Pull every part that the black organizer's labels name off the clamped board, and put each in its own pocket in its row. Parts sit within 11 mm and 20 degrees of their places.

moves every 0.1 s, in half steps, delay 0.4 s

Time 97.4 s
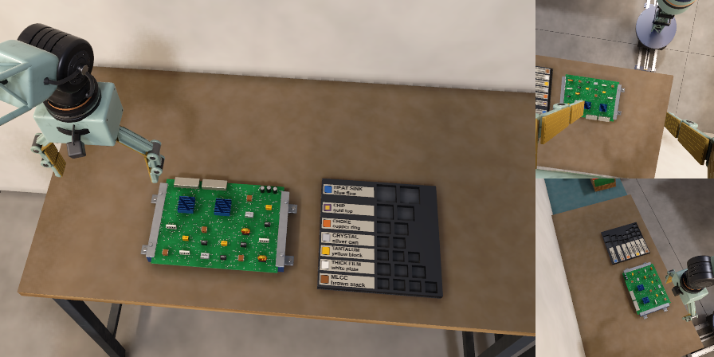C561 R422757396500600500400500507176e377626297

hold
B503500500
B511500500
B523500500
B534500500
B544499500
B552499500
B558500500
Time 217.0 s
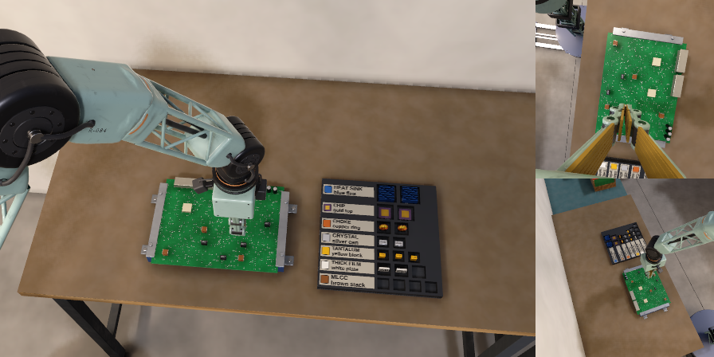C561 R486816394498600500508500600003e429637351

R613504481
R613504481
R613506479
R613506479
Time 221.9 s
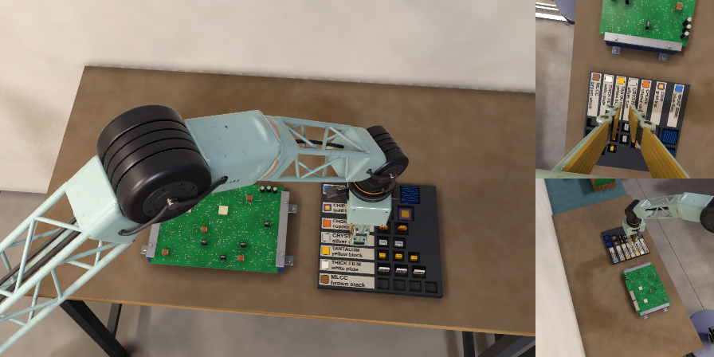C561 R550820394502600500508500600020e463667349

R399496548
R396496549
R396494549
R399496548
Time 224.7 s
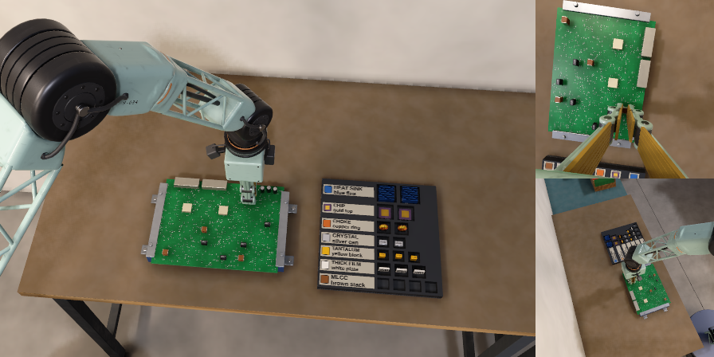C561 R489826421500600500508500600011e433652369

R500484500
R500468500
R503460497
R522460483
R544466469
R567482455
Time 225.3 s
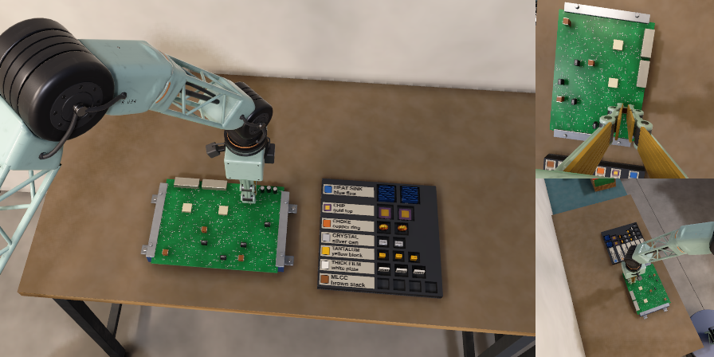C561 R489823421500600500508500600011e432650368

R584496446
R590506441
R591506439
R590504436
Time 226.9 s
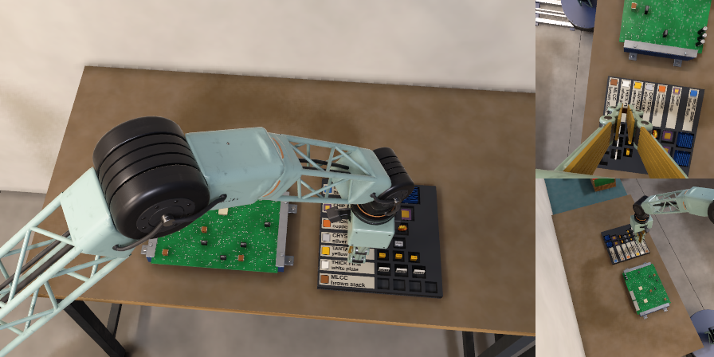C561 R553819378498600500508500600011e465665340

R511530494
R500518500
hold
hold
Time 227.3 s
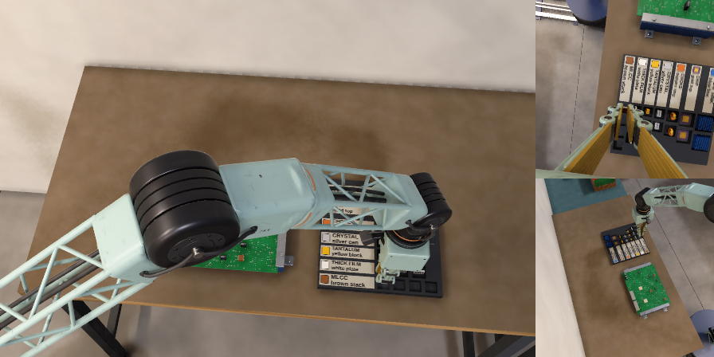C561 R567823368498600500508500600011e474674334

hold
R502516501
R503532499
R501532498
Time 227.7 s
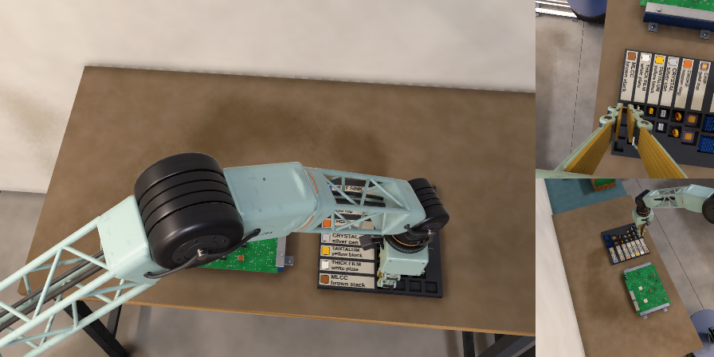C561 R567826368500600500508500600011e476676335

R498518499
hold
R500502500501500498510
R500500500500500500509
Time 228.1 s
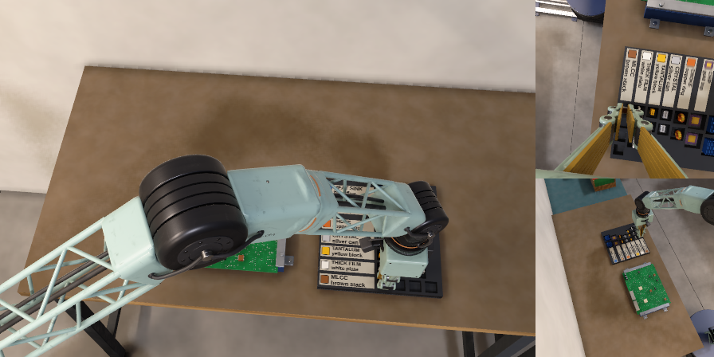C561 R568830368499600499508501600011e477678335

hold
hold
R500498500
R500486500
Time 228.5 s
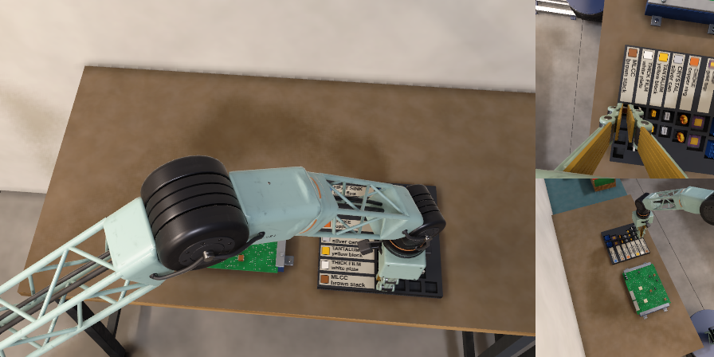C561 R567832368500600500508500600011e477679335

R497474501
R486456503
R467450506
R435458509
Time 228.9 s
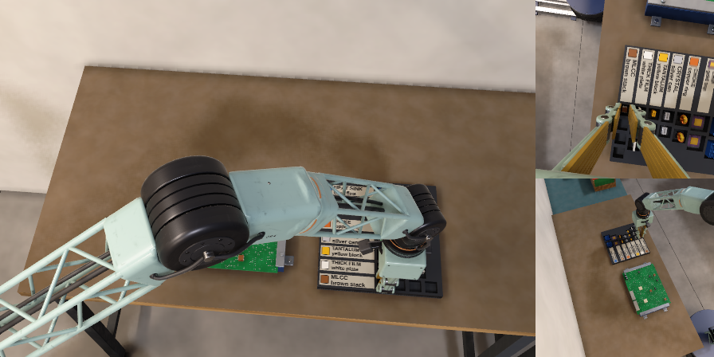C561 R568831368500600500508500600020e477679335

R409476515
R394490520
R389492520
R390494518
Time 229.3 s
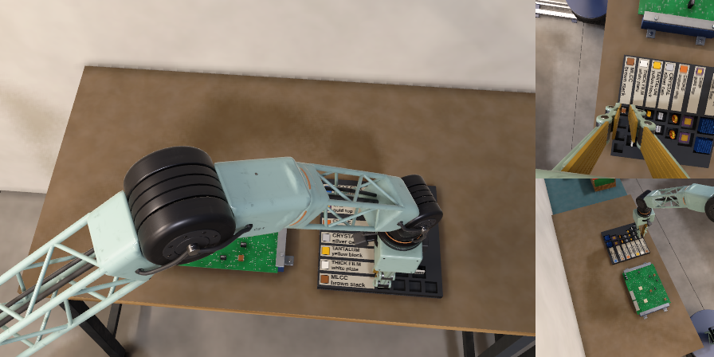C561 R563822369500600500508500600020e473672335

R390494518
R392494519
R390494518
R390494518
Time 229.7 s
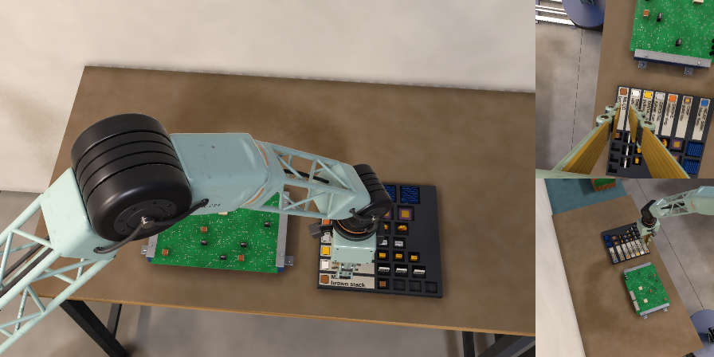C561 R537820373502600500508500600020e457655337

R390494518
R390496518
R392496519500500504500
R403502518
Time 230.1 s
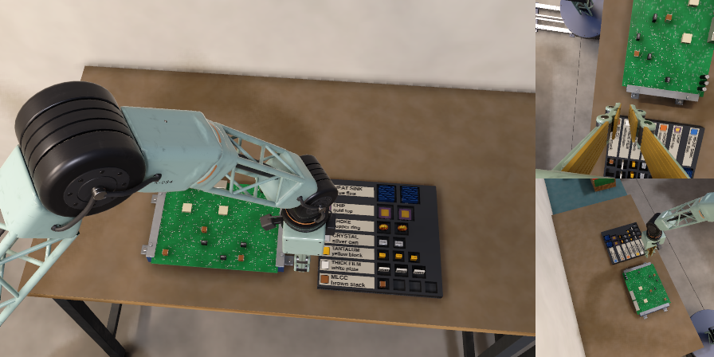C561 R514819377502600500508500600020e445644340

R420508514
R451516507
R477518503
R496514500
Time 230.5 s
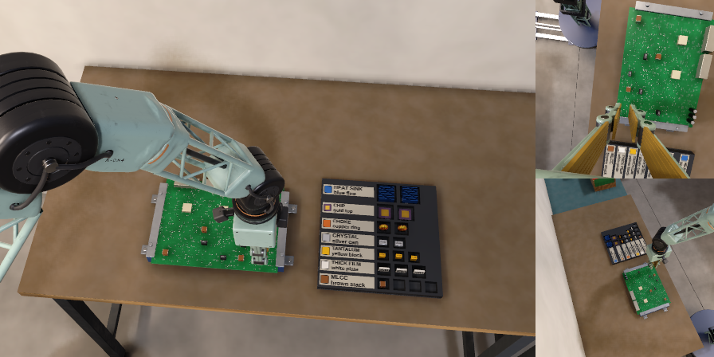C561 R494818380502600500509500600020e436638343

R500506500
R500500500
hold
R500502500
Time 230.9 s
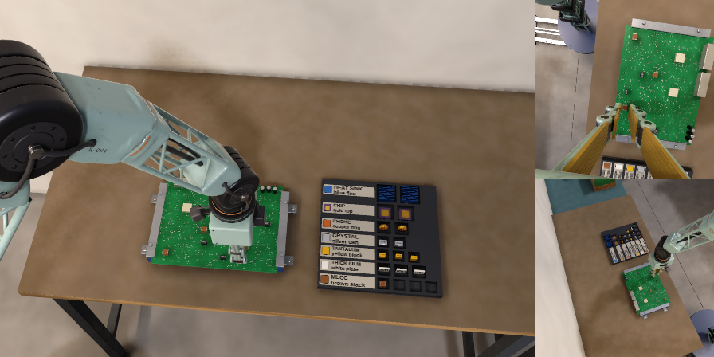C561 R484821382501600500508500600020e431636346

R500516500
R500528500
R502528501
R500518500
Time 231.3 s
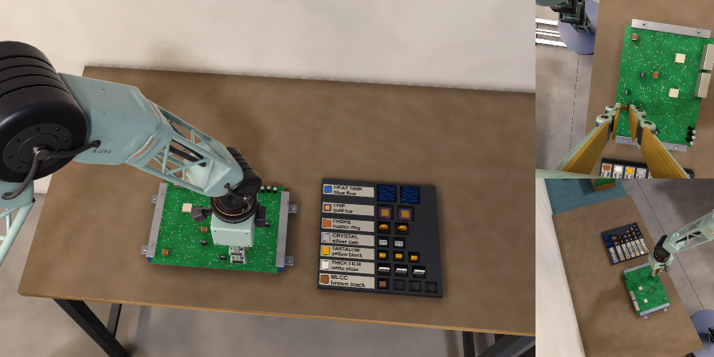C561 R484821382500600500508500600020e432637346

hold
hold
hold
R500500500500500500480
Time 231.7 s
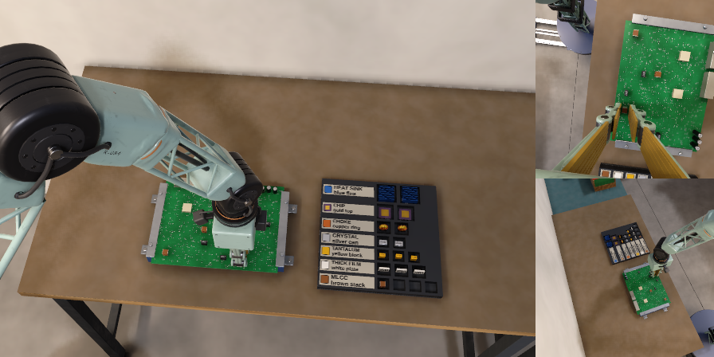C561 R484826382500600500508500600020e435640348

hold
hold
hold
hold
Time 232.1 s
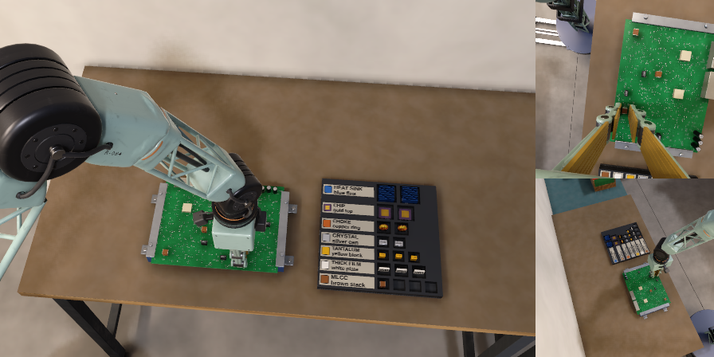C561 R484827382500600500508500600020e435640348

hold
R500496500
R500488500
R500476500
R502464501
R516462498
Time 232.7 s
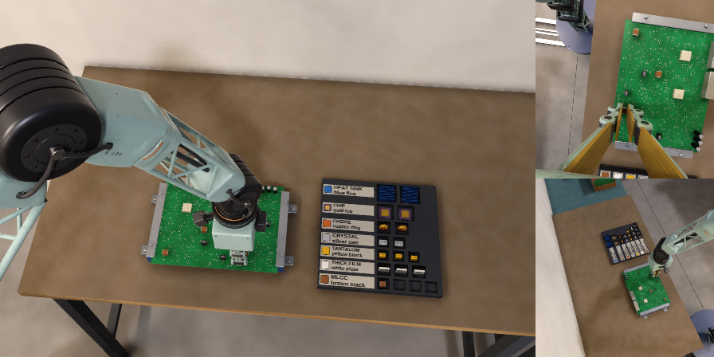C561 R484827382500600500508500600011e435640348

R537462494
R565474491
R589490486
R603502483
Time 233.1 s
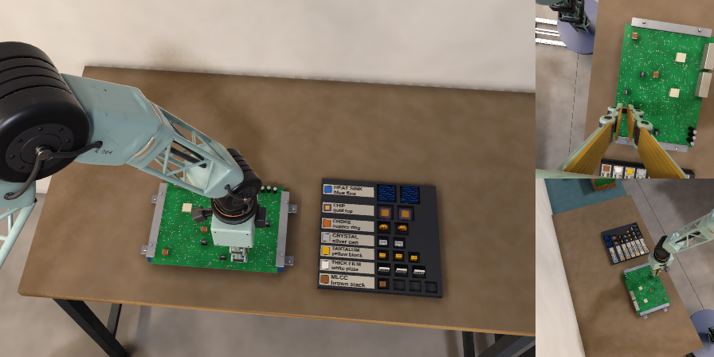C561 R486820381500600500508500600011e432636345

R607506483
R607506483
R607506483
R607506483
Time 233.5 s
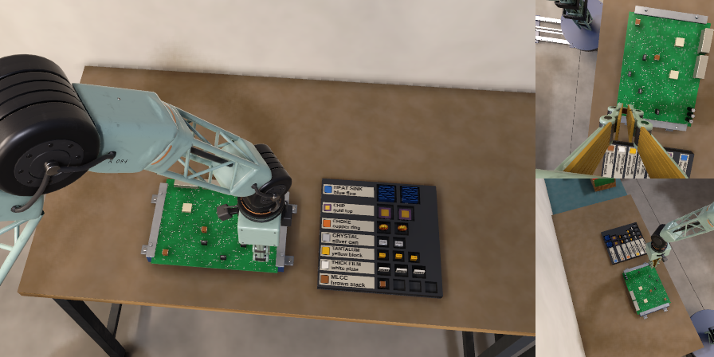C561 R502816379498600500508500600011e440640341

R608506481
R607506483
R607506483
R607508484
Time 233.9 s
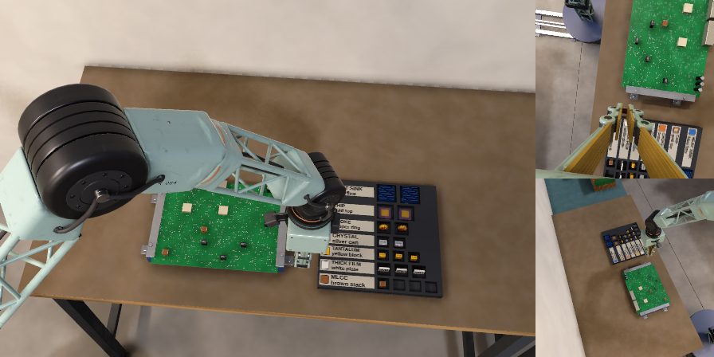C561 R522817376498600500508500600011e449647339

R607508483
R607508483
R607508483
R595514486
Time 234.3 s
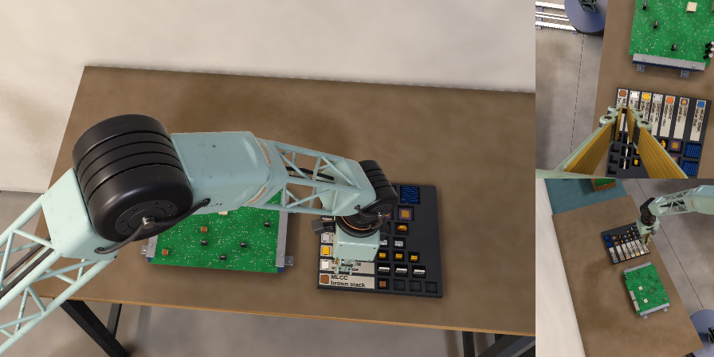C561 R545818372498600500508500600011e461658337

R576526489
R551532491
R525534498
R506524501
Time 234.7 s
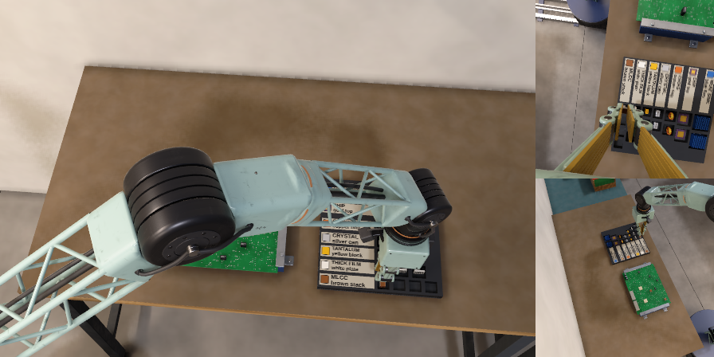C561 R568819368497600500508500600011e473672334

hold
hold
hold
hold
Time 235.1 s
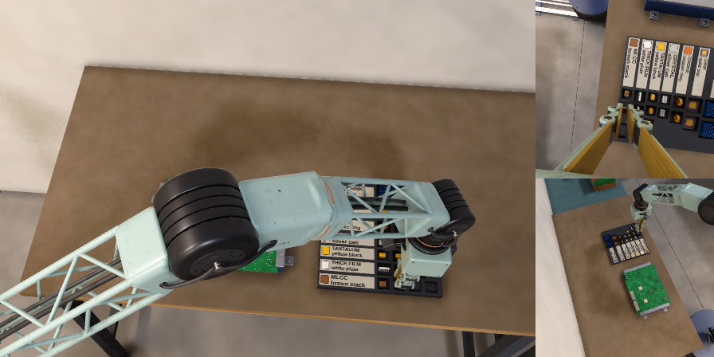C561 R577826367499600500508500600011e481683333

hold
R499518502
R499532502
R502534501
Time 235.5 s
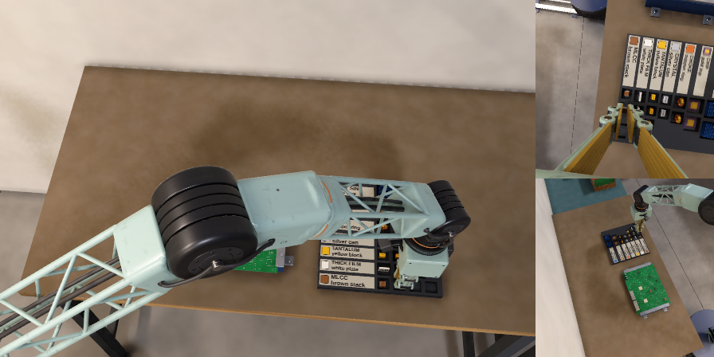C561 R577826367500600500508500600011e480683334

R500516500
R500506500
R498502499500500500510
R498500499500500500509
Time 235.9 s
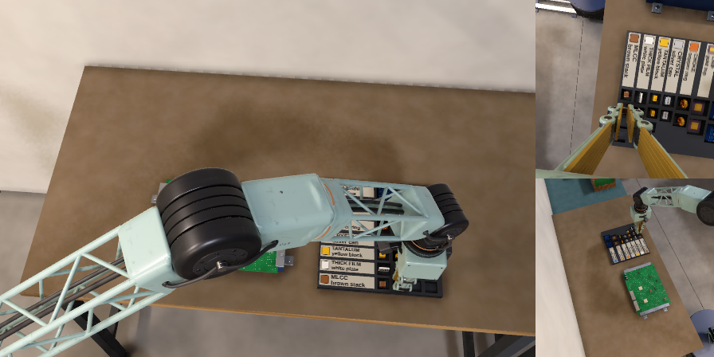C561 R577831367499600500508500600011e481685334

R500500500
hold
R500498500
R500488500
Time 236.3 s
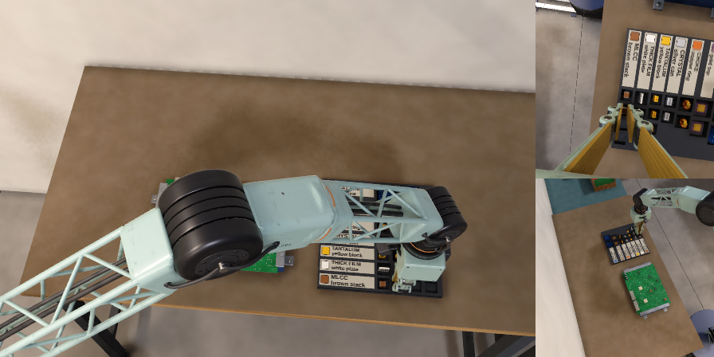C561 R577832367500600500508500600015e482686334

R497474501
R486456503
R468448508
R440458518
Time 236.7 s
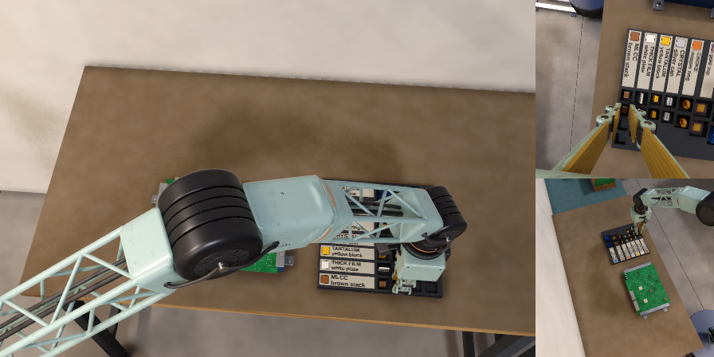C561 R577831367500600500508500600020e482686334

R413478526
R398490530
R393494531
R393496531
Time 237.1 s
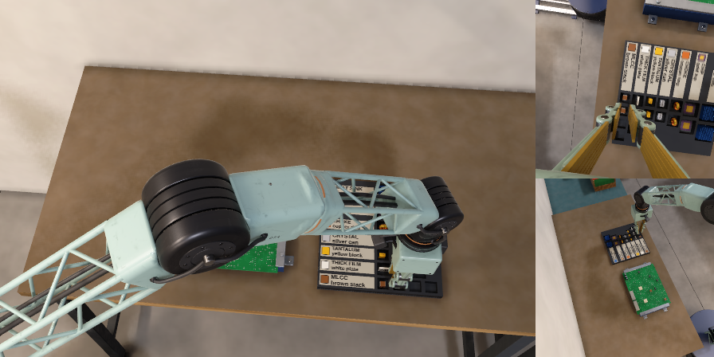C561 R572822369501600500508499600020e478679334

R393496533
R393494531
R393496531
R393496531
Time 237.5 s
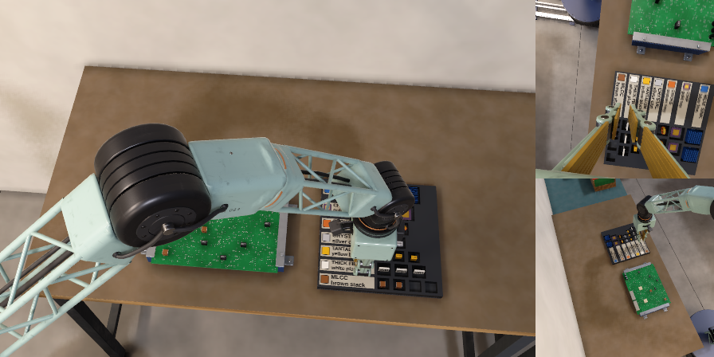C561 R550821375502600500508500600020e466664337

R393496531
R393496533
R393496531
R395496532
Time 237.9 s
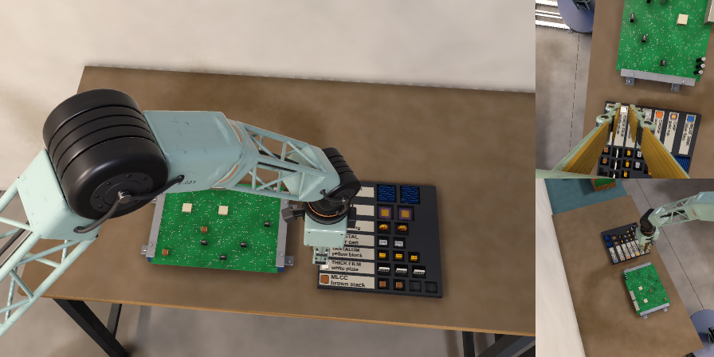C561 R527820381502600500509500600020e453653342

R393496531
R395496533
R395498532
R393496531
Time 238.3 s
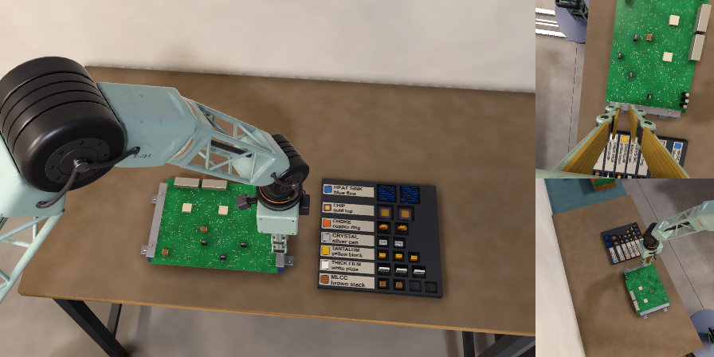C561 R502819389502600500508500600020e438642348

R395498532
R405502529
R423508524
R453516515
